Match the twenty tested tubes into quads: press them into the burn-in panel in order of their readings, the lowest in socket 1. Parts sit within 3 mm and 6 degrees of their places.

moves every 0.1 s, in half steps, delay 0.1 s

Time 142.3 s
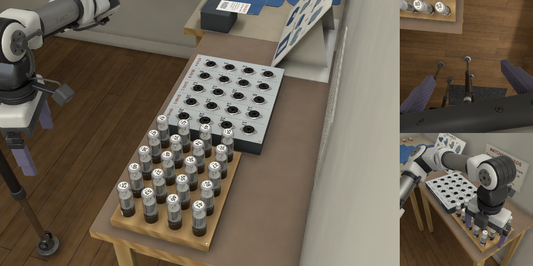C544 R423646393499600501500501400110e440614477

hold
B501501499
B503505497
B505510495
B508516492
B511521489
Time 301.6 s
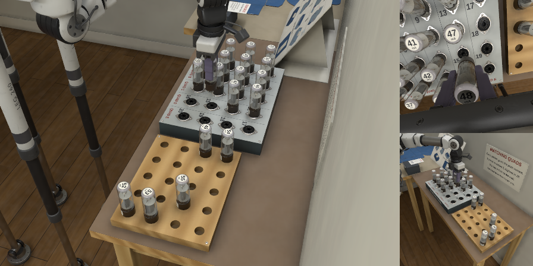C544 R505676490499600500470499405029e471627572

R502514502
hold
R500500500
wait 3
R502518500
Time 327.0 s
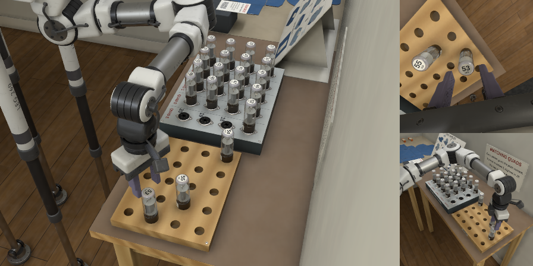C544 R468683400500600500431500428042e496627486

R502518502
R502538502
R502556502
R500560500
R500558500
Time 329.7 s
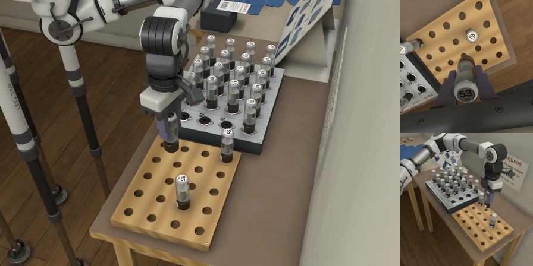C544 R483663422500600500447500415029e496617508

R563518594502484500500
R563518594502484500500
R565516594502484500500
R565516594500484500500
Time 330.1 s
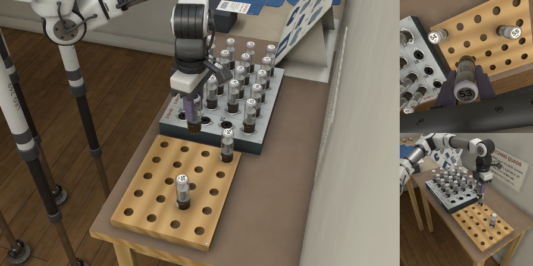C544 R495666441500600500457500410029e495621528

R565518594500484500500
R563522592502486500500
R562528590502488500500
R557534583500490498500
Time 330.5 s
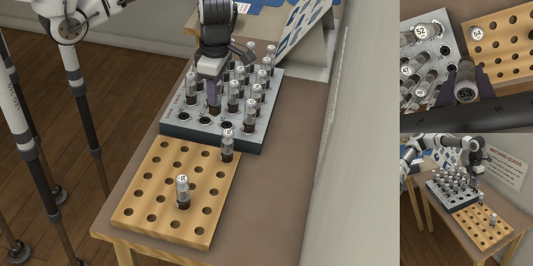C544 R508670460499600500466500406029e490625545

R540540560500494498500
R522540534
R508530512
R504514503500498500500
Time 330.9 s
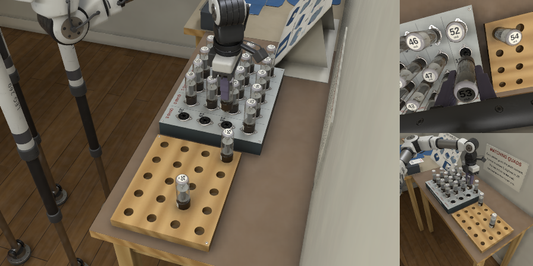C544 R515678471500600500470500405029e486631555

R500504500
hold
hold
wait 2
R500518500
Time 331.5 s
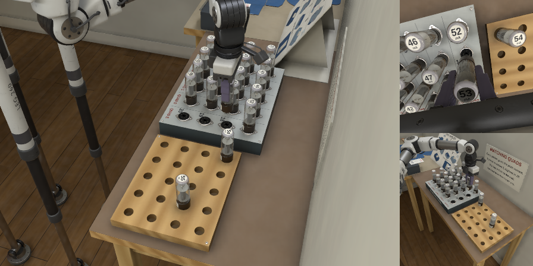C544 R515679471500600500471500404029e486632555

R502538500
R502550500
R500546500
R500534500
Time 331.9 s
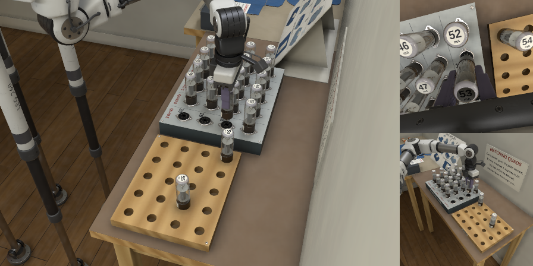C544 R515686471500600500471500404029e486634556

R500522500
R500514500
R500514500
hold
